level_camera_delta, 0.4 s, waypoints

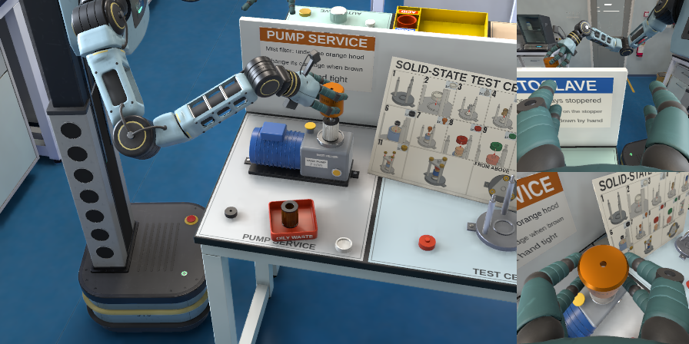R 124 1007 1379, 69 58 43, 53 0 -85, 48, tips 19 -32 131, 19 32 131, -19 33 131, -19 -32 131. L -16 957 1745, -24 11 -96, -97 1 24, 112, tips 19 66 131, 19 -66 131, -19 -66 131, -19 66 131. Base. Camera 2050, -3 67 74, 100 5 0

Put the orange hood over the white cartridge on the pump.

R499530501500500500485t500512498i500482496m500480496r500519496 L500500500 B500500500
